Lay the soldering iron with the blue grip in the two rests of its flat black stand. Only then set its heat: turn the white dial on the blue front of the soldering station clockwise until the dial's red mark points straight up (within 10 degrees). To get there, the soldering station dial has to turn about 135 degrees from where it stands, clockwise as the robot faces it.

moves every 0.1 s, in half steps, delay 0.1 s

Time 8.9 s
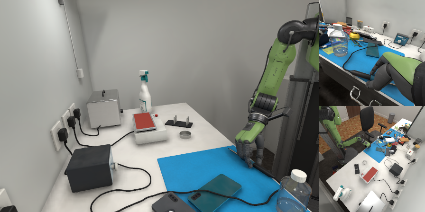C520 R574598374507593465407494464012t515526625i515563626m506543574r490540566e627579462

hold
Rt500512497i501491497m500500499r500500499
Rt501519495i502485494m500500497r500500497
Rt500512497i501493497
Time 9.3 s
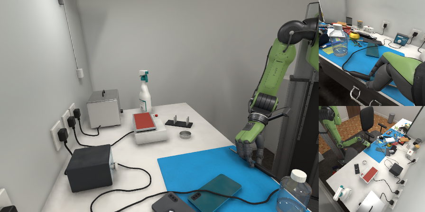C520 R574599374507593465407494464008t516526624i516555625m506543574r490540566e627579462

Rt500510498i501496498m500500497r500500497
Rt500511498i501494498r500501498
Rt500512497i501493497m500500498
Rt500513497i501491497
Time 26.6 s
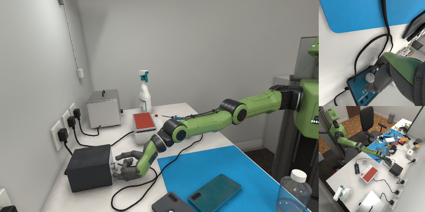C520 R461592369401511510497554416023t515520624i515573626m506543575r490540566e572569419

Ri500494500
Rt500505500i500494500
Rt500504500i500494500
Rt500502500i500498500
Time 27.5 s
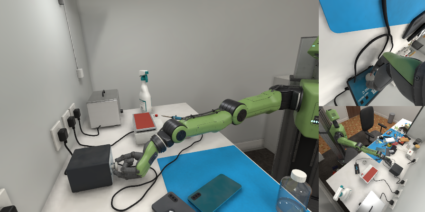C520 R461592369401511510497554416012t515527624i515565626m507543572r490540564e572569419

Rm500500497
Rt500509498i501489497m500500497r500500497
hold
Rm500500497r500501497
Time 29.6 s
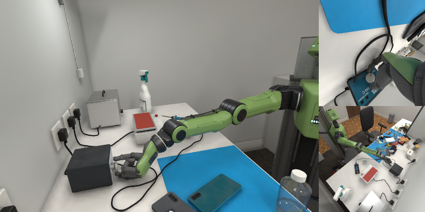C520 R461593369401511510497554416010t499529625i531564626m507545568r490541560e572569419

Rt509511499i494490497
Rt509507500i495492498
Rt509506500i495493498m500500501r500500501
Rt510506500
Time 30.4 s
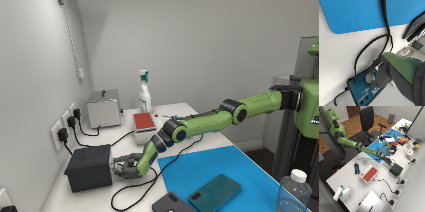C520 R461593369401511510498554416009t503530625i525562626m507545570r490541562e572569419

Rt511510497i494492497
Rt509511497i496491498
Rt504500500i497501500
Rt502497500i499504500
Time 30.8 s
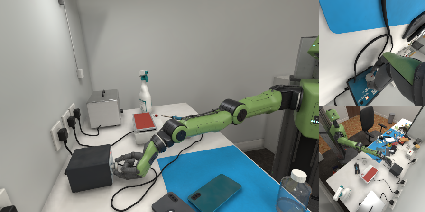C520 R461593369401511510498554416013t513527625i516565626m507545570r490541562e572569419

Rt501496500i501504500
Rt496497500i505503500
Rt489501500i510499500
Rt485505500i514495500
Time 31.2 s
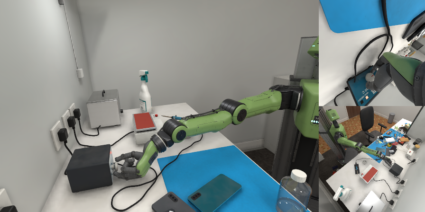C520 R461592369401511510497554416018t514524625i517569626m507545570r490541562e572569419

Rt486508500i512492500
Rt494509500i506492500
Rt503510500i499491499
Rt508511499i494489497
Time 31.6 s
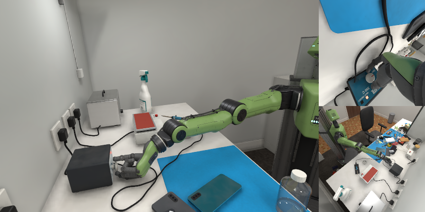C520 R461593369401511510497554416008t497530625i532562626m507545570r490541562e572569419

Rt510507500i494492498
hold
Rt510506500i495493498
Rt511506499i494493497
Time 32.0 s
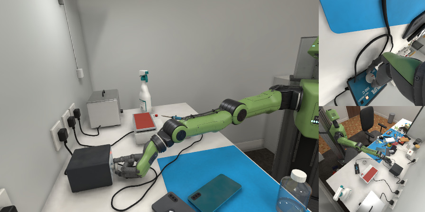C520 R461593369401511510497554416004t500533625i529560626m507545570r490541562e572569419

Rt512506498i493493497
Rt513507498i493493497
Rt513508498i493493497
Rt512510497i494492497
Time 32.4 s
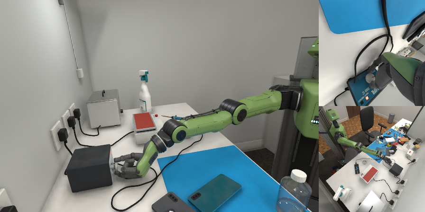C520 R461593369401511510498554416010t505529625i523563626m507545570r490541562e572569419

Ri495491497
Rt505501500i496501500
Rt503498500i498503500
Rt502496500i499504500
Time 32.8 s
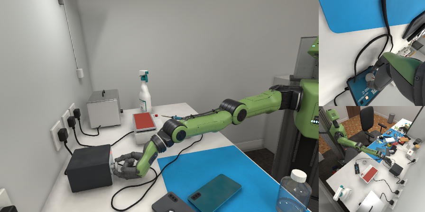C520 R461592369401511510497554416013t513527625i516565626m507545570r490541562e572569419

Rt498497500i502503500
Rt491499500i508500500
Rt486504500i514496500
Rt485507500i514493500
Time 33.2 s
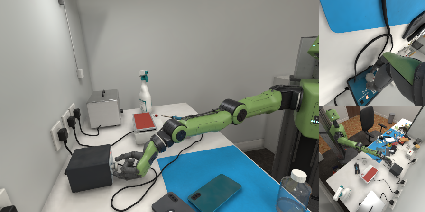C520 R461592369401511510497554416018t511524625i518569626m507545570r490541562e572569419

Rt491508499i508492499
Rt500509499i501492499
Rt507511499i496490498
Rt509510500i494490498
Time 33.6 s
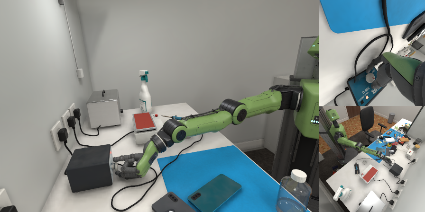C520 R461593369401511510497554416005t498532624i531561626m507545570r490541562e572569419

Rt509506500i495492498
Ri495493498
Rt509506500
Rt510506499i495494497
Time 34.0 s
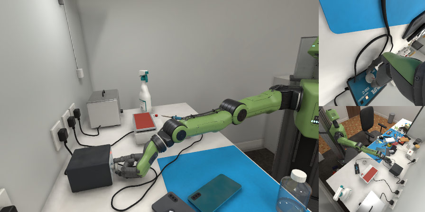C520 R461593369401511510498554416004t500533625i529559626m507545570r490541562e572569419

Ri494494497
Rt510507499
Rt510508499i495493498
hold
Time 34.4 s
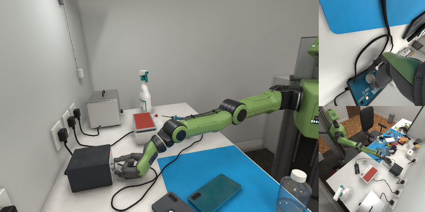C520 R461593369401511510498554416008t503530625i525562626m507545570r490541562e572569419

Rt509509498
Rt502499500i500502500
Rt500497500i501504500
Rt499497500i502504500
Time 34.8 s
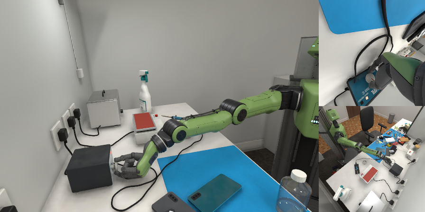C520 R461593369401511510498554416011t506528625i523564626m507545570r490541562e572569419

Rt496499500i503501500
Rt494502500i506498500
Rt493505500i507495500
Rt495506499i505494499
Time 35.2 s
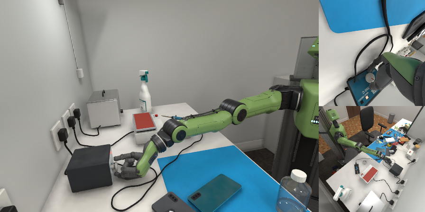C520 R461592369401511510497554416014t502526625i527566626m507545570r490541562e572569419

Rt500507500i500494499
Rt505509499i495492498
Rt508510499i493490498
Rt510507500i495492498
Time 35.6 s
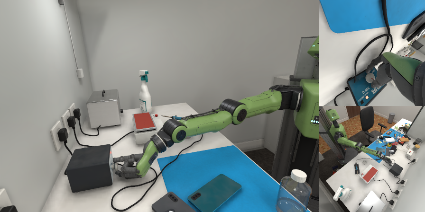C520 R461592369401511510497554416004t499533625i531560626m507545570r490541562e572569419

Rt509506500
Ri496493498
hold
hold
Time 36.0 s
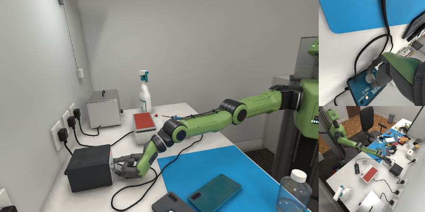C520 R461593369401511510498554416004t500533625i529560626m507545570r490541562e572569419

hold
Rt509507500
hold
Ri496493497
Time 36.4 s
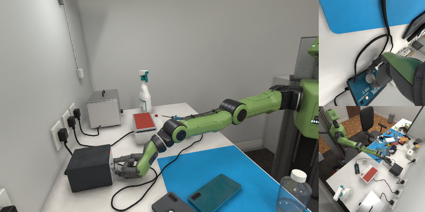C520 R461593369401511510498554416005t500532625i528560626m507545570r490541562e572569419

Rt506509499i496492497
Rt503504499i499496498
Rt498499500i502501500
Rt498498500i503503500
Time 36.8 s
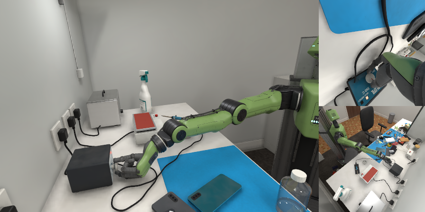C520 R461593369401511510498554416006t500532625i528561626m507545570r490541562e572569419

Rt502496500i499505500
Rt508494500i493507500
Rt513493500i488506500
Rt513495500i488504500
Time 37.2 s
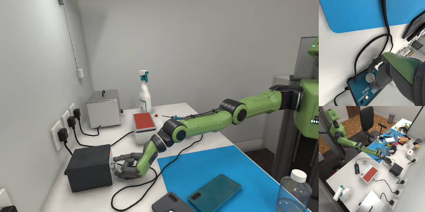C520 R461592369401511510497554416012t502528625i527566626m507545570r490541562e572569419

Rt499501500i501500500
Rt502500500i497501500m499499503r500499503
Rt503499499i497501499m499499504r500499504
Ri496501499r500499504
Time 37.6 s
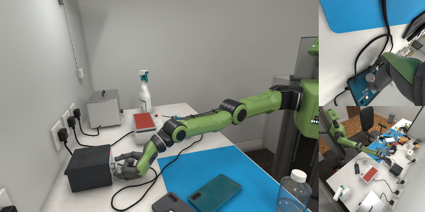C520 R461592369401511510497554416017t510525625i520569626m507544571r490541562e572569419

Rt503507500i498496500
Rt501505500i499496500
Rt500505500i499496500
Rt500500499i500494500
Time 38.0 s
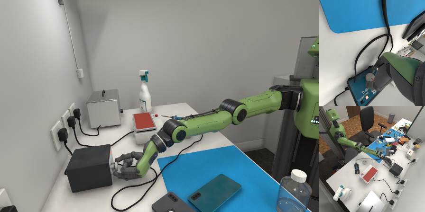C520 R461592369401511510497554416014t515527625i515568626m506543574r490540566e572569419

Rt500504499i500496499
Rt500509498i501493498m500500498r500500498
Rt501511498i501492498m500500497r500500497
Ri501492498
Rm500500497r500500497
Rm500500497r500500497
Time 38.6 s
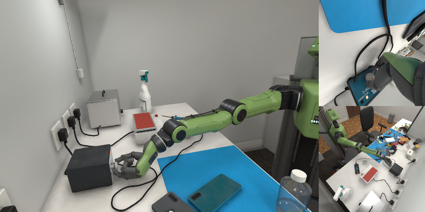C520 R461592369401511510497554416012t515528624i515566626m506544572r490540564e572569419

Rm500500497
Rm500500497r500500497
hold
Rm500500497r500501497
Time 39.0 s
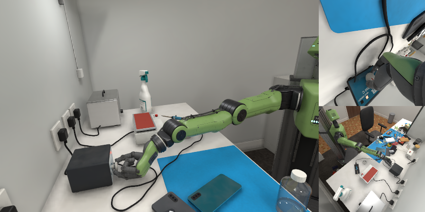C520 R461592369401511510497554416012t515528624i515566626m506544568r490540560e572570419

hold
Rm500500497r500501498
hold
hold
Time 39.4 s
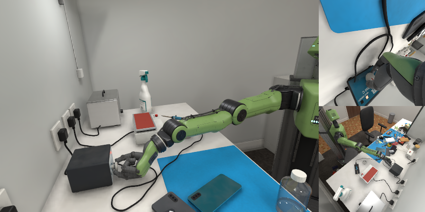C520 R461592369401511510497554416012t515528624i515566625m506544565r490541557e572570419

Rt500509498m500501498r500501499
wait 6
Rt501504499i501496499m500500501r500500501
Rt500496500i500504500m500500502r500499502
Rt498495500i502505500m500500503r500499503
Rt493497500i507503500
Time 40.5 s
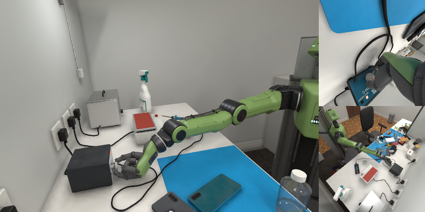C520 R461592369401511510497554416014t515527624i515567625m506545563r490542557e572570419

Rt487502500i513498500m500500502r500500502
Rt484507500i514493500m500499502
Rt489509500i510492500r500500502
Rt497509500i502492499m500500502
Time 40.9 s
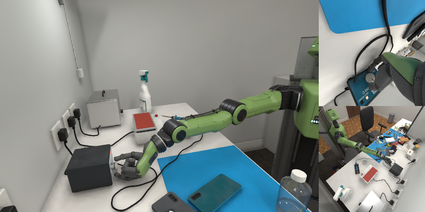C520 R461593369401511510497554416015t502526625i528567626m506544566r490541560e572569419

Rt506510499i496490498
Rt509511499i494489498
Rt509507500i495493499
Rm500500501r500500501
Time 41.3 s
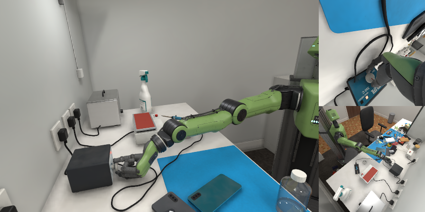C520 R461592369401511510497554416003t499534624i530559625m506544568r490541561e572569419

Rt509506500
hold
hold
Rt509507499i496494497
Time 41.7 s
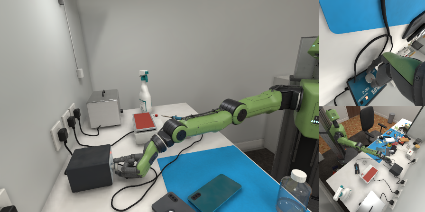C520 R461593369401511510498554416005t501532625i528560626m506544569r490541562e572569419

hold
hold
hold
Rt505509499
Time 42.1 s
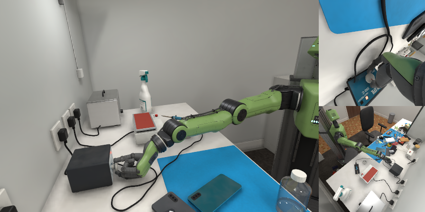C520 R461593369401511510498554416006t502531625i527561625m506544569r490541562e572569419

Rt501504499i500498499
Rt498499500i503503500
Rt498497500i502504500
Rt503495500i498506500
Rt508494500i492506500
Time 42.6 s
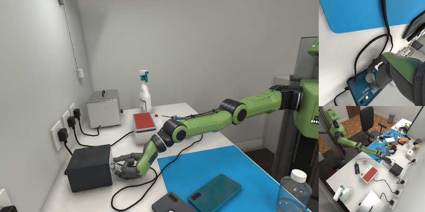C520 R461592369401511510497554416009t500530625i529564625m506544569r490541562e572569419

Rt513494500i488505500
Rt501500500i499500500
Rt500501500i500500501m500500501
Rt505499500i496501500m500499505r500499504
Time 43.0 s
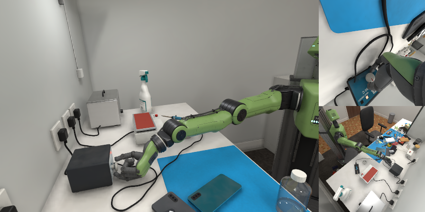C520 R461592369401511510497554416018t510524625i520570625m506544569r490541562e572569419

Ri493502500
Rt506495500i496504500
Rt502493500i498506500
Rm500500501
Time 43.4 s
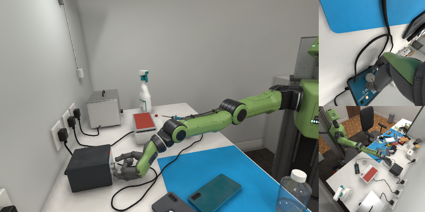C520 R461592369401511510497554416019t514523625i516571626m506543574r490540566e572569419

hold
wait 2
Rt500496500i500503500
R504498499501500496500i500504500
R510496500502500489500i500503500
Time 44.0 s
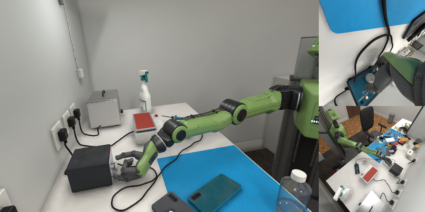C520 R461593369401511510497554416028t515517625i515577626m506543574r490540566e572569419

R517492503501502484500t500491500i500510500
R523486506502502477500t500483500i500517500e502460500
R532476506503502471500t500477499i500520499
R540466509504500467500t500481498i500517498
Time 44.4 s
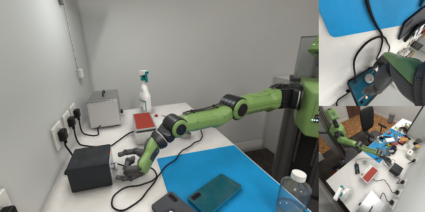C520 R464591370403521511503555416044t515507625i515588626m506543574r490540566e572563419

R547440510502500467500i500510498
R553426512502498469500
R551424511501498473500
R545432512502496477500
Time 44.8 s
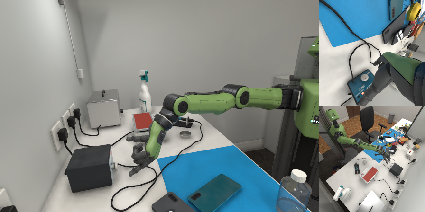C520 R473581371410543511516554417071t515488623i515606624m506543574r490540566e573551420

R538444509501496484500
R530460507500498488500
R517480503500500492500
R506494501
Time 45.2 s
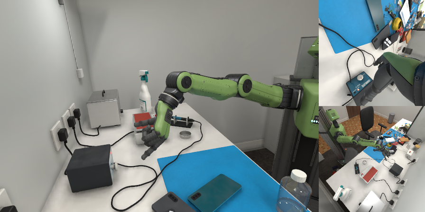C520 R482570373416554509524552418072t515488623i515606624m506543574r490540566e575542422

hold
hold
hold
hold
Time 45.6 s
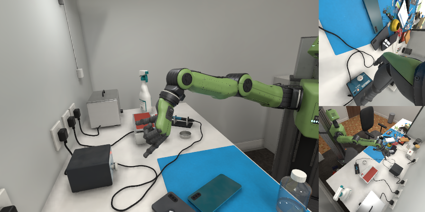C520 R483569374417555510525552418072t515488623i515606624m506543574r490540566e575542422

hold
hold
hold
hold
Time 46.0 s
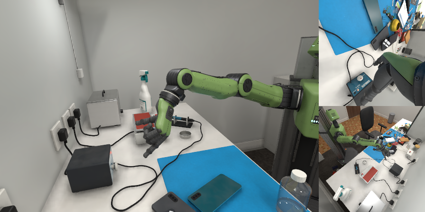C520 R482569373417555510525552418072t515488623i515606624m506543574r490540566e575542422

hold
hold
hold
hold
